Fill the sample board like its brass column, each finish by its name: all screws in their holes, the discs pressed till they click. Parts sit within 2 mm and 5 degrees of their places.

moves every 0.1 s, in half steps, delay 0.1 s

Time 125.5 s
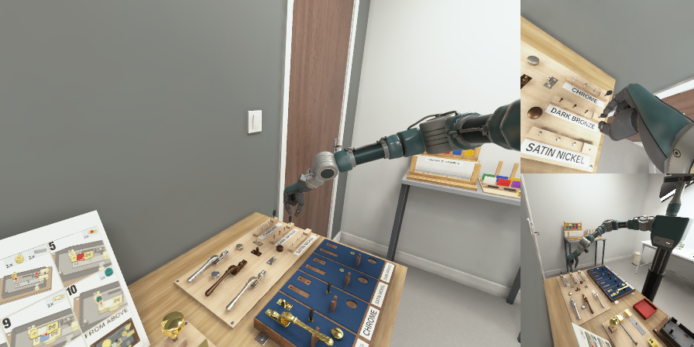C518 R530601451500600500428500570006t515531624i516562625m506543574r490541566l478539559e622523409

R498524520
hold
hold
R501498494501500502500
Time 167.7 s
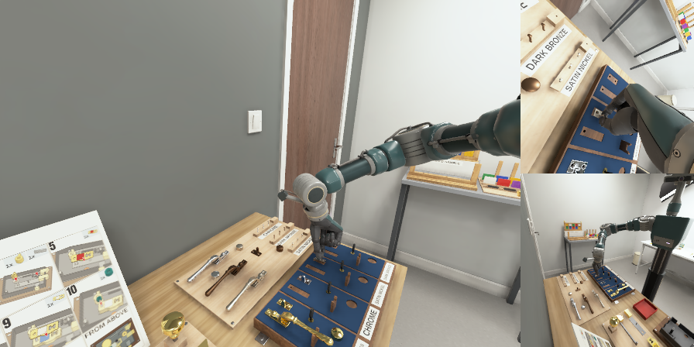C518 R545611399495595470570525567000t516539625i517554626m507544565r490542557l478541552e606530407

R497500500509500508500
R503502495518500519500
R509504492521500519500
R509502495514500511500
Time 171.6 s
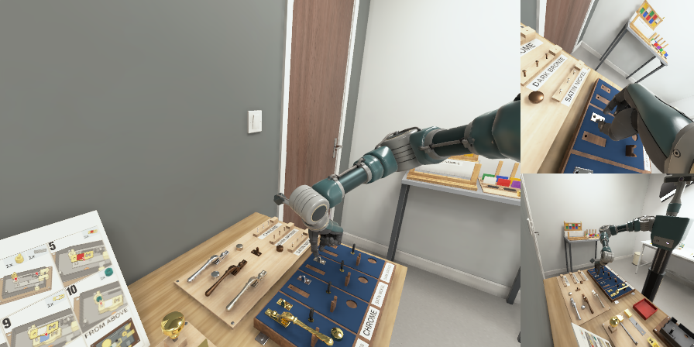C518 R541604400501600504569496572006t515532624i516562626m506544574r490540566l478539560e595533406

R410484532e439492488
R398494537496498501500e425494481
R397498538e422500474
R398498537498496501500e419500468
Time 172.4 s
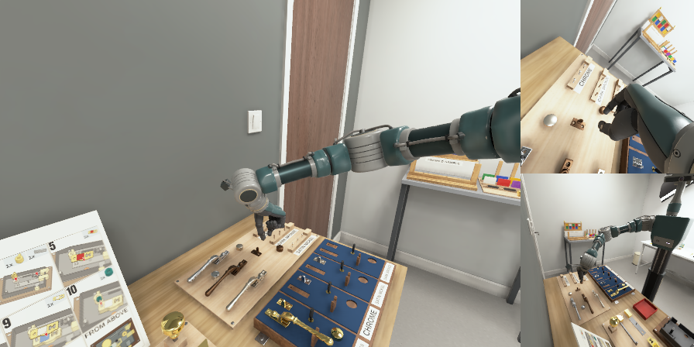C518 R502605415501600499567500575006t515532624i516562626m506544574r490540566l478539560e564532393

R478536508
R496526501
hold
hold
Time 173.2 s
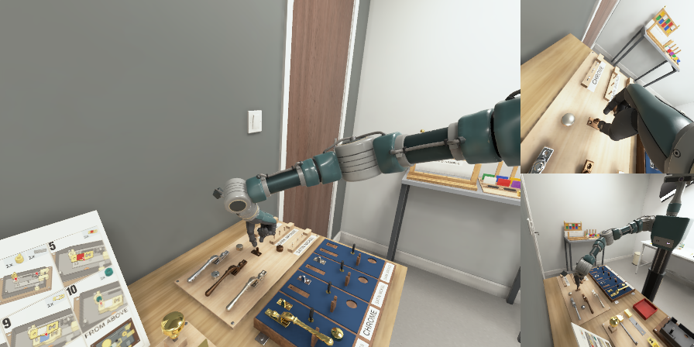C518 R499613416500600500567500574006t515532624i516562626m506544574r490540566l478539560e559537388

R502526496
R502514496500500500500
hold
R500498497
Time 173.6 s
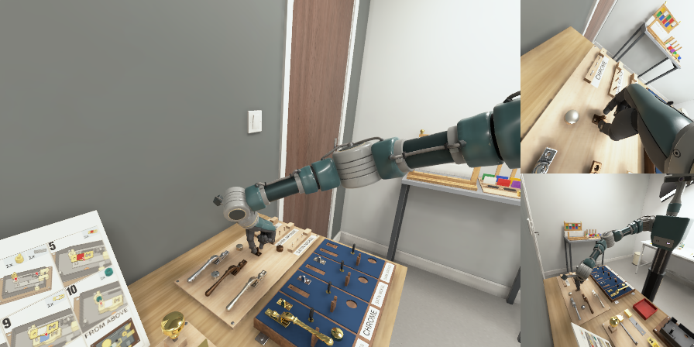C518 R499617416500600500568500573006t515532624i516562626m506544574r490540566l478539560e559539386

Rt500502500i500497500
Rt500504500i501495500
Ri501494500
Rt500504500i501494500
Rt499504500i500494500
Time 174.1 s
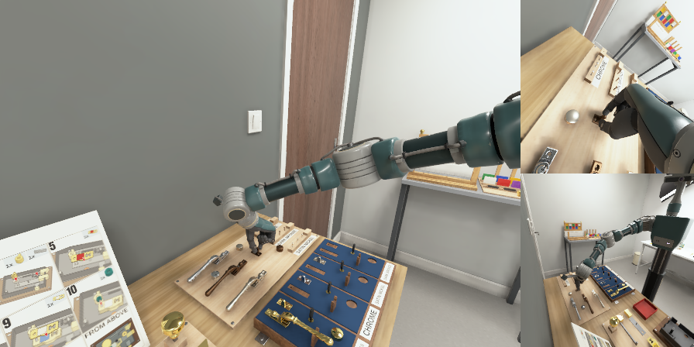C518 R499617416500600500568500573000t515535624i516557626m506544574r490540566l478539560e558539386

Ri500494499
Rt500501500i500497499
Rt501504499i501494498r500500499l501500499
Rt501508497i501492497m500500497r500500497l501500497
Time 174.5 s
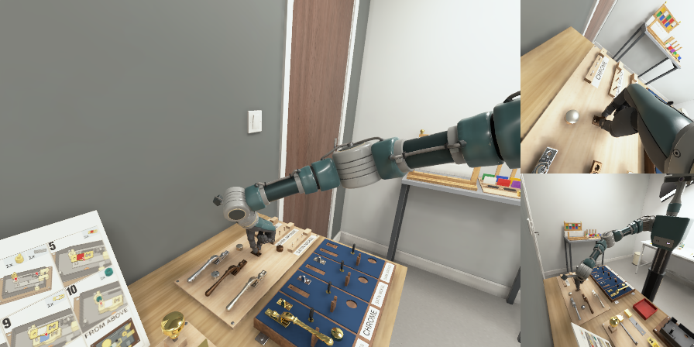C518 R499617416500600500568500573000t515536625i516553626m506544574r490540566l478539560e558539386

hold
Rm500500497r500500497l501500497
R503496497m500500497r500500497l501500497
R503482497m500500497
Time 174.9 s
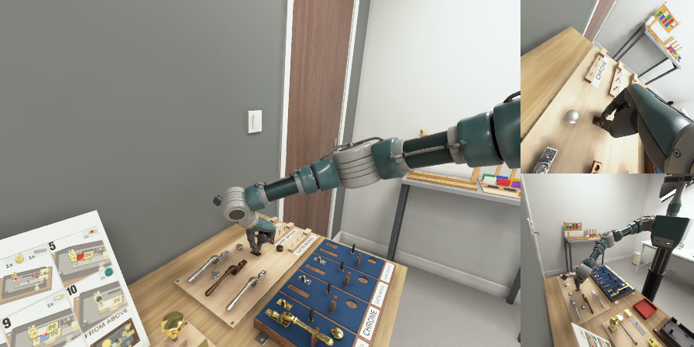C518 R499617416500600500568500573000t515537624i516553626m506544571r490540562l479539556e559538386

R503466497m500500497r500500497l500500498
R505446496500494500500
R510434497500486500500m500500497r500501498l500501498e528464537
R519440498503474500500
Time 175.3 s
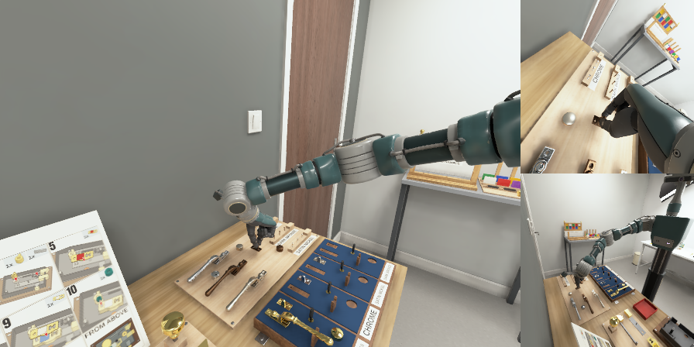C518 R499609416500600500566500575000t515537624i516553626m506544567r490540559l479539554e563534392

R526458497504464499500
R529478497504460499500m500500499r500501499l500501499
R527490498503460500500
R527496498504462502500
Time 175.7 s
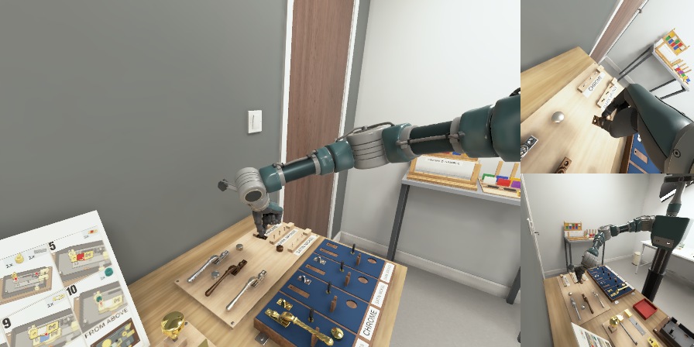C518 R504601416500600503544498590000t515537624i516553626m506544565r490541558l479541552e574529400

R527498498506462501500
R529498497504460502500e550486524
R529500497504460502500e552482522
R529498497504460502500
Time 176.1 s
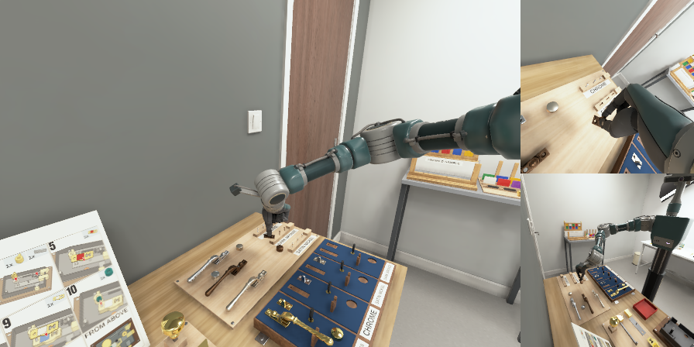C518 R510601417497600506517495598000t515537624i516553626m506544565r490542558l478541552e585526405

R527498498504462502500
R527498498503462503500
R527500498503460503500
R530500499503460503500
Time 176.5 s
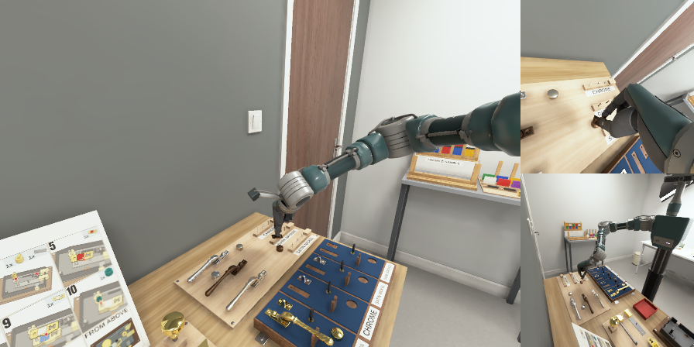C518 R515601417494600507489492599000t515537624i516553626m506544565r490542558l478541552e598523409

R530500499503460503500
R528498500504462505500
R527498498504462505500
R529500497501460504500
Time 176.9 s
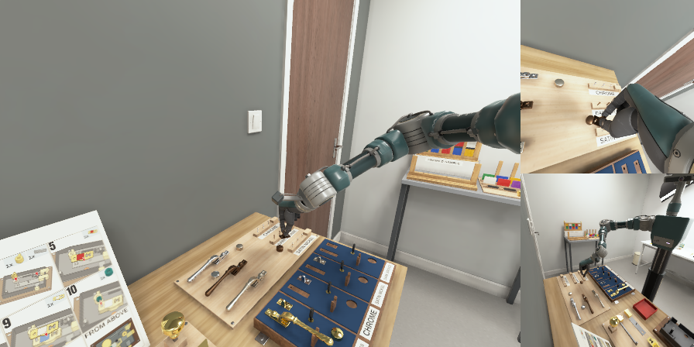C518 R521601417489599507461489591000t515537624i516553626m506544565r490542558l478541552e611521410

R530498499501460504500e560476500
R528498500502460506500
R528498500502462506500
R528500500501462504500
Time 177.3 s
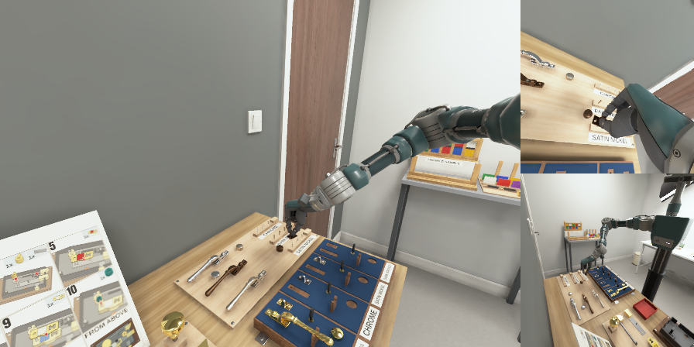C518 R527601417484599505437486576000t515537624i516553626m506544565r490542558l478541552e623516409

R528498500499460506500
R528498500499460506500
R528498500499460506500
R527498501499462506500
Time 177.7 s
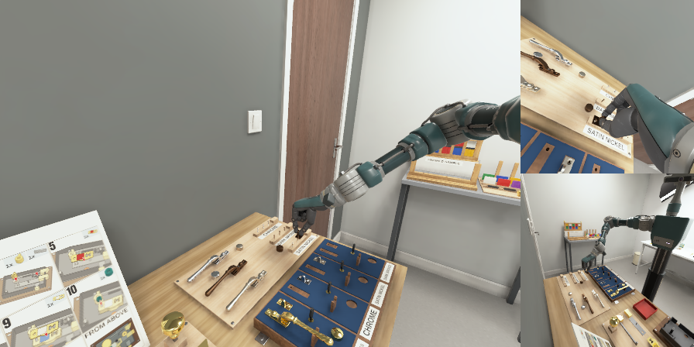C518 R533601418480598500418483555000t515537624i516553626m506544565r490542558l478541552e633513407

R526500500498462504500
R520500499500470503500
R514498499500480503500
R512498495500484503500
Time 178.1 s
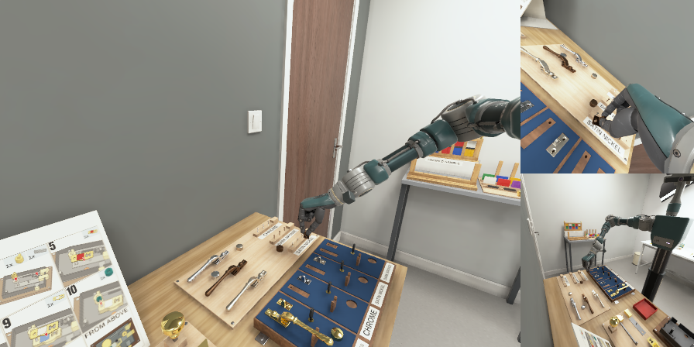C518 R537601418478598495408481534000t515537624i516553626m506544565r490542558l478541552e637511407

R509500495500484503500
R509500498500486503500
R507498502501488502500
R508498501501488502500
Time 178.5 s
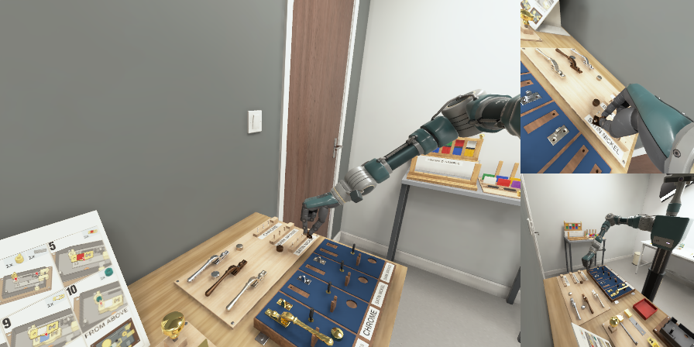C518 R539601418477597492405479524000t515537624i516553626m506544565r490542558l478541552e635506407

R510500497500488500500
R511502494499488498500
R510500497499488498500
R509498498497488500500
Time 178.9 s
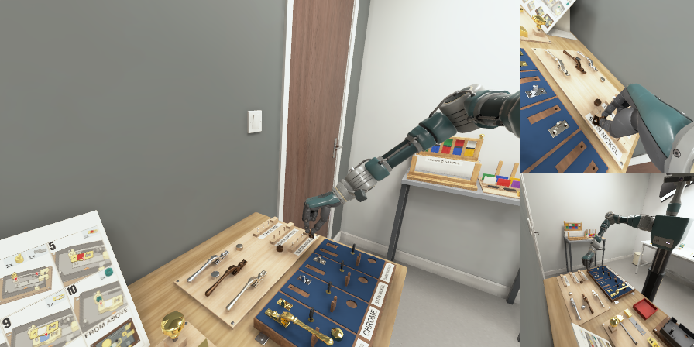C518 R541601418477597491403479515000t515537624i516553626m506544565r490542558l478541552e634505407

R510498497498488501500
R514498499500480503500t502508498i501493498r500501499e506508498
R521498501500470503500
R527498501497464503500
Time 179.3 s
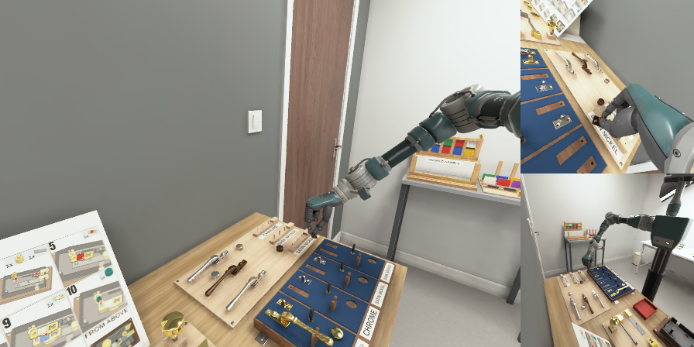C518 R543602418477597487403478503000t515538624i516553626m506544565r490542557l478541552e635506407

R527496501495460504500
R526498500497460505500
R526498500498460504500
R527498498497460503500
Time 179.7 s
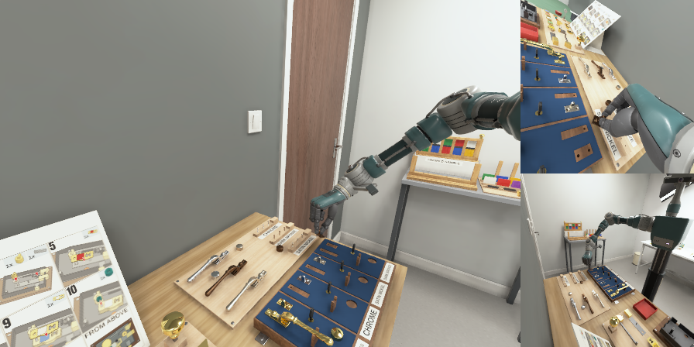C518 R549602419480596479406475476000t516538624i516553626m506544565r490542557l478541552e631507408

R526498500496460501500
R526498500496460501500
R526498500494460502500
R526502500494462502500
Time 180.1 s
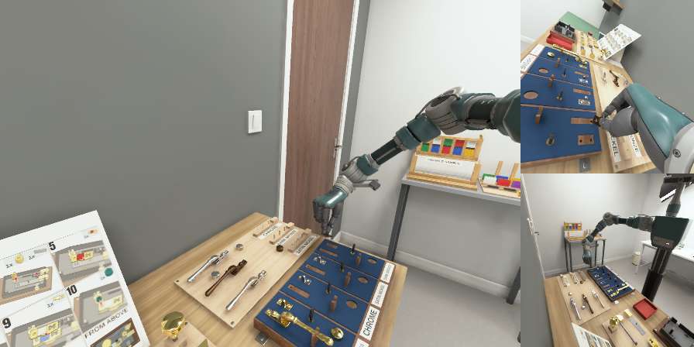C518 R554602419486595471417472451000t516538624i516553626m506544565r490542557l478541552e623508410

R526506500496462501500e474544500
R520520499497470500500e485558497
R518536500499480498500e472548497
R506530498500490500500
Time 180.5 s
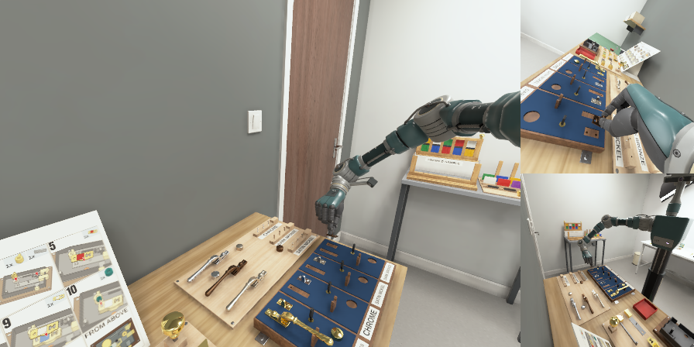C518 R559605420492594466432470433000t516538624i516553626m506544565r490542557l478541552e618516410

R497512497
hold
hold
hold
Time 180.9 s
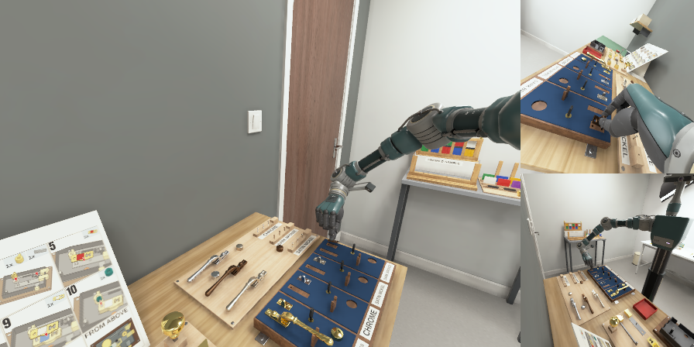C518 R559608420493594466434470432000t516538624i516553626m506544565r490542557l478541552e617517410

hold
hold
R500496500t500507498
hold
R500498497
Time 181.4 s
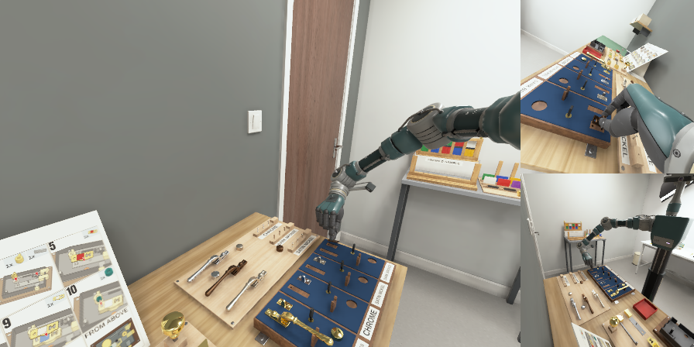C518 R559608420493594466433470432000t515538624i516553626m506544565r490542557l478541552e616517410

hold
hold
R501508494494504502500
R501516494488508505500
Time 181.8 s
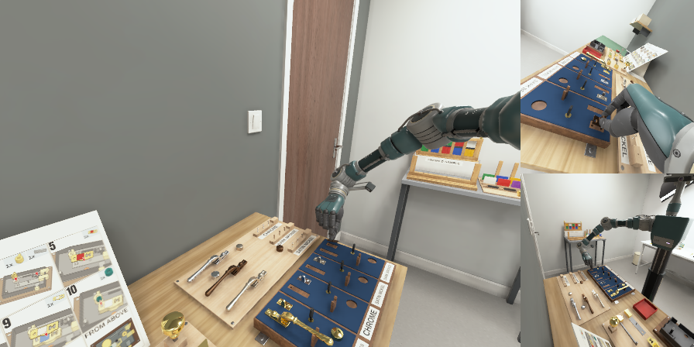C518 R559608420492593464433469433000t515538624i516553626m506544565r490542557l478541552e616518410

R500516497
R499510498497502503500
R496504498501500502500
R496500498504500505500
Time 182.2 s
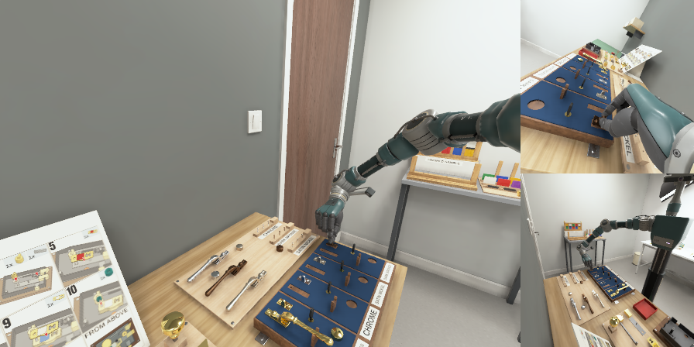C518 R559611420490591461432465436000t515538624i516553626m506544565r490542557l478541552e614522410

R500498497514500514500
R506500492522500521500
R511500494518500516500
R509502498511500507500
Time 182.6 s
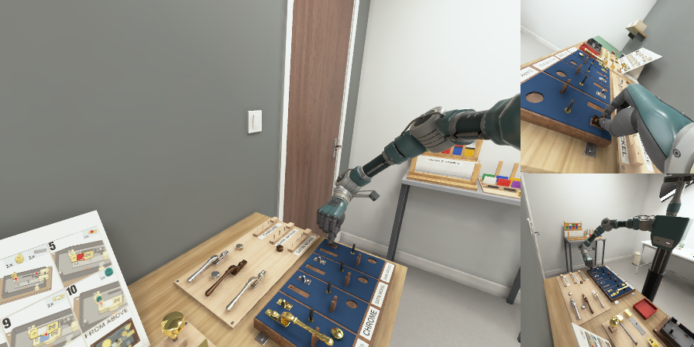C518 R559611420480594472436465432000t515538624i516553626m506544565r490542557l478541552e620519409

R504500499507500499500
R503500497509500495500
R502500493517500486500
R498502491525500480500
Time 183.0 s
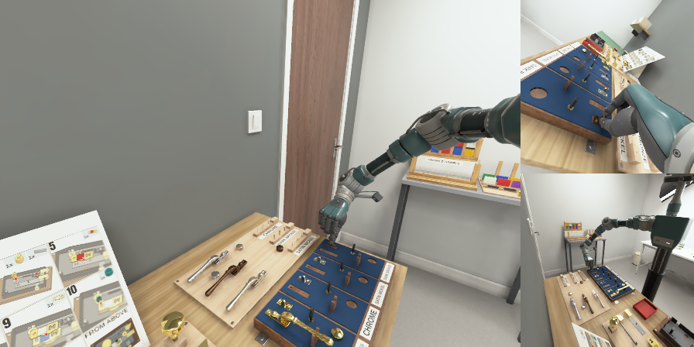C518 R559612420484596479435473429000t515539624i516554626m506544565r490542557l478541552e623516409

R495502488528500480500
R497502490524500483500
R496500493
R498498494505500496500
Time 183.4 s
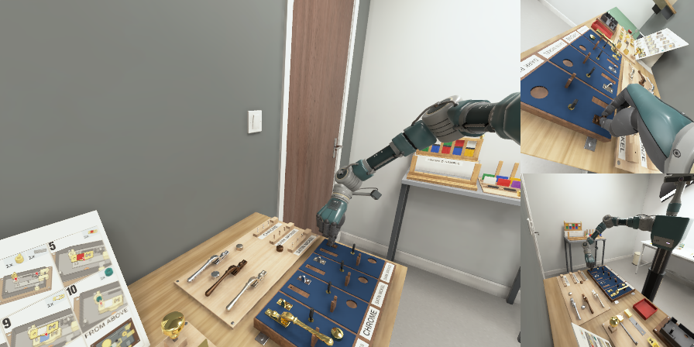C518 R559613419495600494432493427000t515539624i516554626m506544565r490542557l478541552e625512409

hold
hold
hold
Rt501503499i501495499
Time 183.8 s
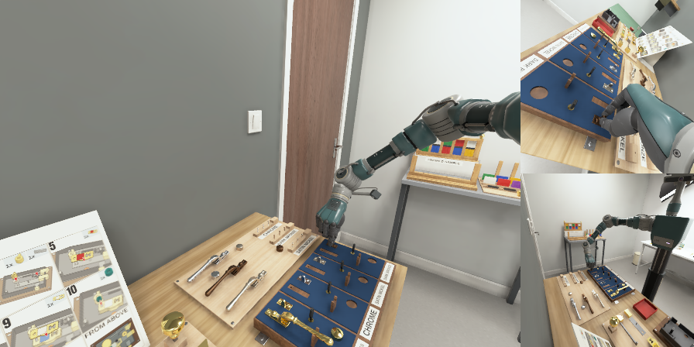C518 R559613419496600495432493427000t515539624i516554626m506544565r490542557l478541552e626512409

Rt500501500i500499500
Rt500499500i500501500
Rt500499500i500502500
Rt500498500i500503500
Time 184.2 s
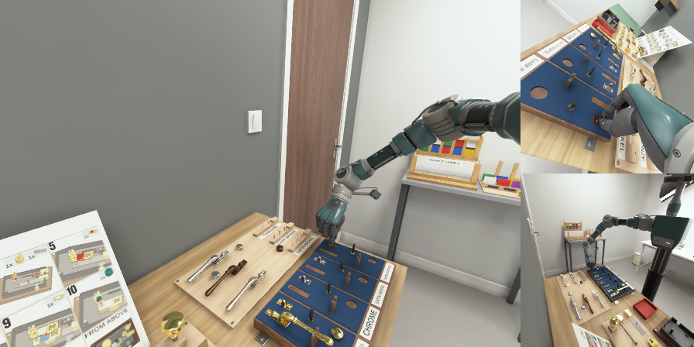C518 R559613419496600495432493427000t515536624i516554626m506544565r490542557l478541552e626512409

Rt500498500i499505500
Rt500493500i498515500m500499504r500499502l500499502
Ri498516499m500500506r500500504l500499504
Rt500497500i499507498m500500503r500499504l500499503
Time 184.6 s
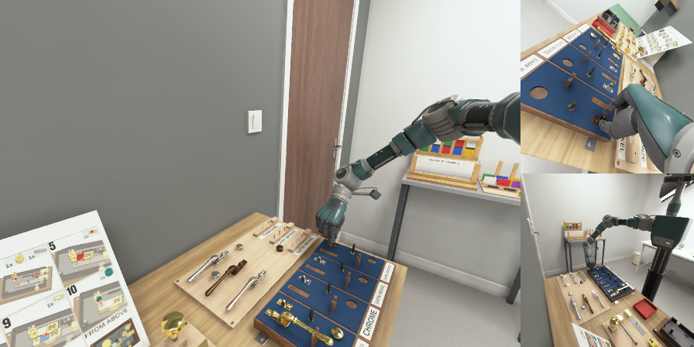C518 R559613419496600495432493427008t515531624i515564626m506543568r490542559l478540554e626512409

Rt500501500i500499499m500500502l501498503
Rm500500502r500500502l501499503
Ri500497500r500500502
Rm500500502l500500502
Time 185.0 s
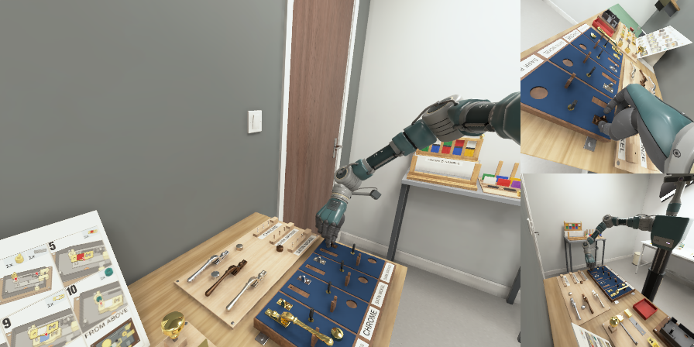C518 R559613419496600495432493427007t515532624i515563625m506544571r490541563l479539558e626512409

Ri500499500m500500502r499500502l500500502
Rm500500502
R502492496m500500502r500500502
R502478496r500499501
R502460496
R500446497r500499501
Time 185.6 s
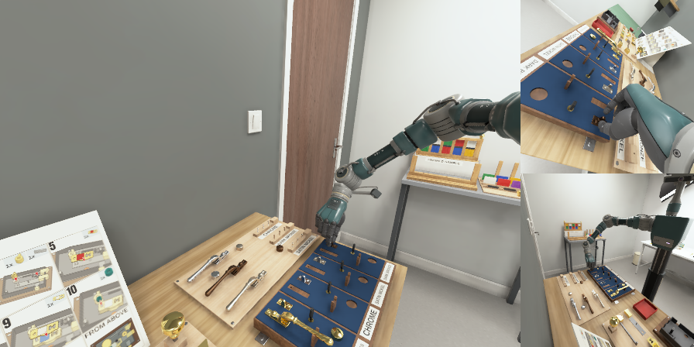C518 R559610419496600495432493427006t515532625i515562626m506543574r490541565l479539560e628510409

R500432497
R500422497
R502424496
R502432496
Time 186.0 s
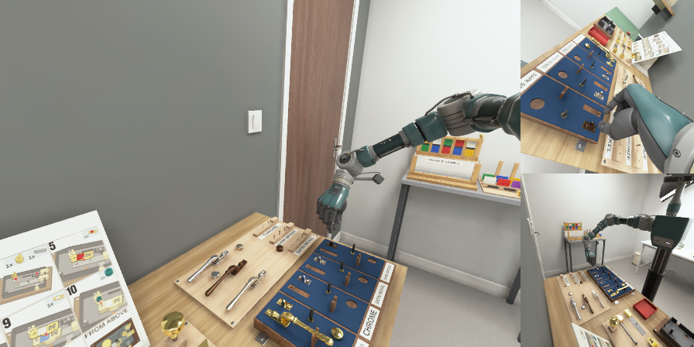C518 R559595419495600495432493427006t515532625i515562625m506543574r490540566l479539560e636507407

R500444497
R500456497
R502472496
hold
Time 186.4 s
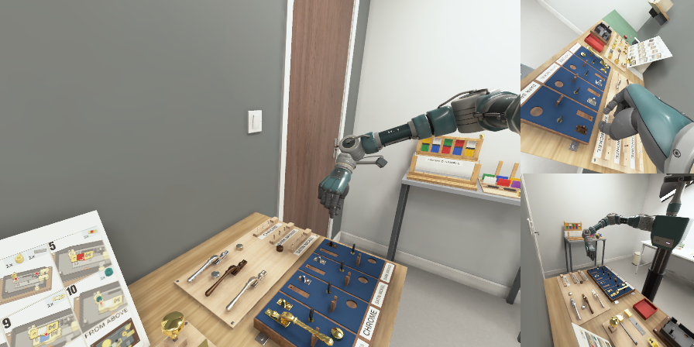C518 R559585419496600495433493427006t515532624i515562625m506543574r490540566l479539560e640507405

R500496497
hold
hold
R499500496
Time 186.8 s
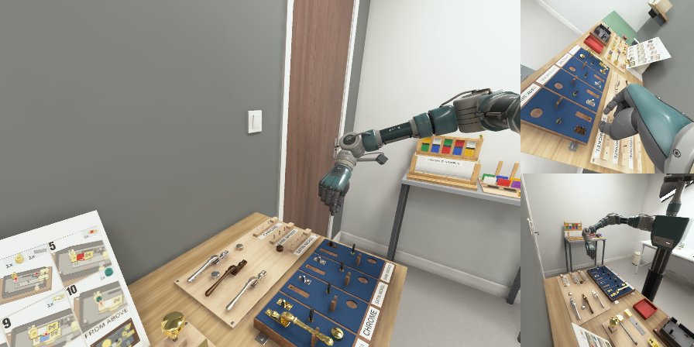C518 R559584419496600494433493427006t515532624i515562625m506543574r490540566l479539560e640507405

R489498496500502503500
R472494497501504507500
R449488501503508513500
R428484500503510516500
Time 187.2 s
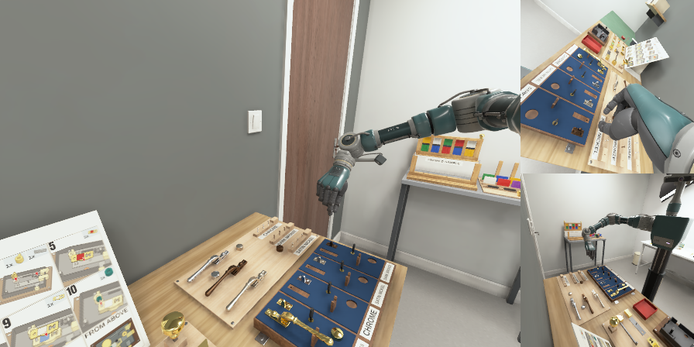C518 R555583419492600495431491428006t515532625i515562625m506543574r490540566l479539560e638506406

R406480499502512522500
R387476497502516524500
R373472496502522527500
R360466493500526531500
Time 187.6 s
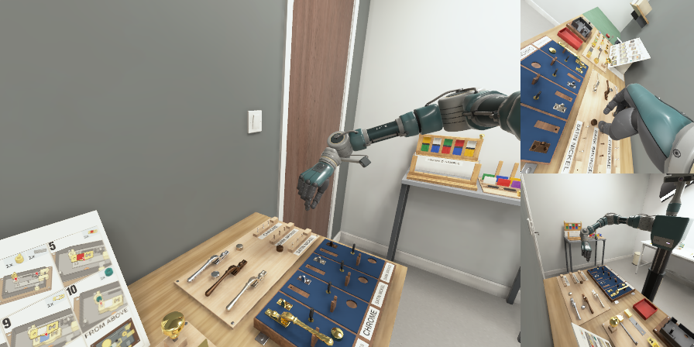C518 R533579419477597498426481435006t515532625i515562625m506543574r490540566l479539560e627506409

R350464491498528533500e425504512
R345462487497532531500e412504510
R342462484494538528500e413506504
R347468478490542526500e406516499
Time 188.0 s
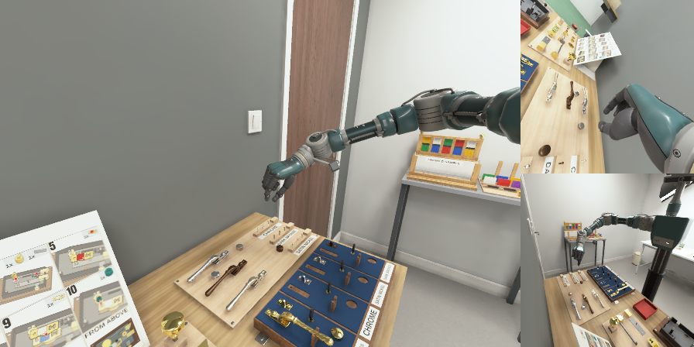C518 R500572418456590503420463452006t515532624i515562625m506543574r490540566l479539560e610507411

R355474474488546523500e407524494
R365484468486548517500e402528487
R379498462483548511500
R395510457483550504500
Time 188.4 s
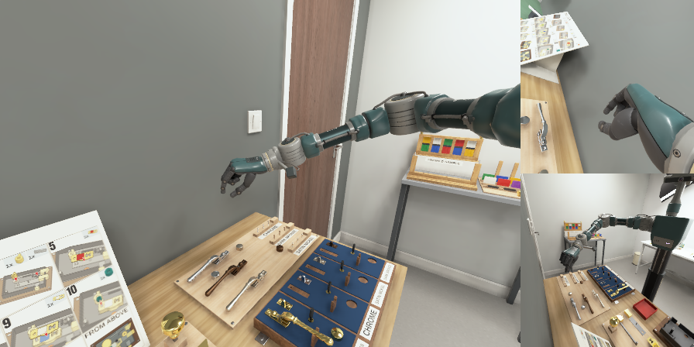C518 R470567414447584510416449484006t515532624i515562625m506543574r490540566l479539560e589511409

R415522456482550497500e409532468
R436526459483550488500e420532465
R460532470485548481500e431528466
R484532480489546478500e441518468
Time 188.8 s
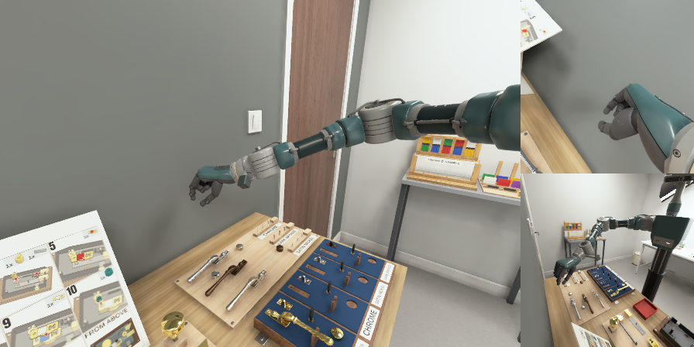C518 R453572406456588516414453521006t515532624i515562625m506543574r490540566l479539560e573516402

R501528489493542472500e454510473
R515524490493538469500e458504475
R524524488495532468500e460502476
R527520483493526469500e471500480
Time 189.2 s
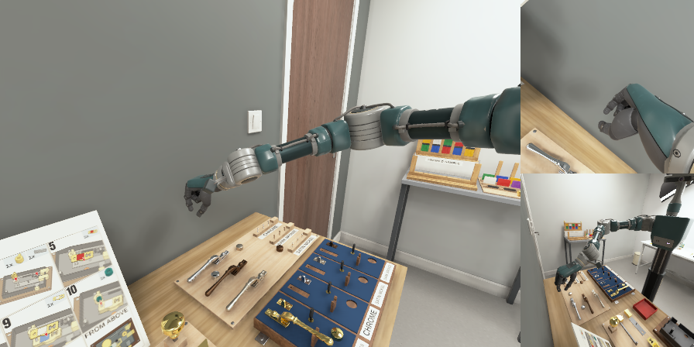C518 R455579404480596519417473549006t515532624i515562625m506543574r490540566l479539560e564518397

R528516477493520469500e471504480
R528512477493516472500
R525510477495512478500
R520506481496510483500
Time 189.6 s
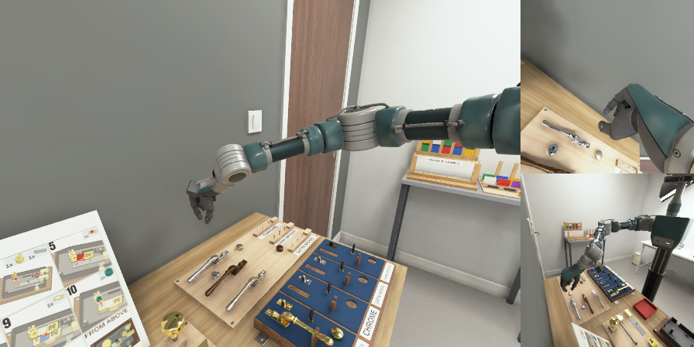C518 R461583400502599515421493561006t515532624i515562625m506543574r490540566l479539560e560518394

R514504486497506487500
R506500492
hold
hold
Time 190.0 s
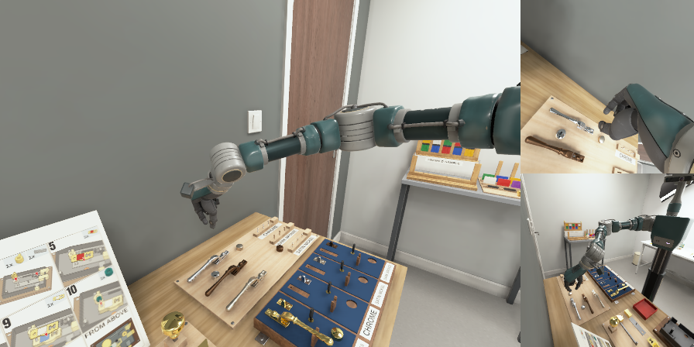C518 R464584398510599513423500564006t515532624i515562625m506543574r490540566l479539560e558517393

R503514497502500499500
R504530499
R503552497
R502564499
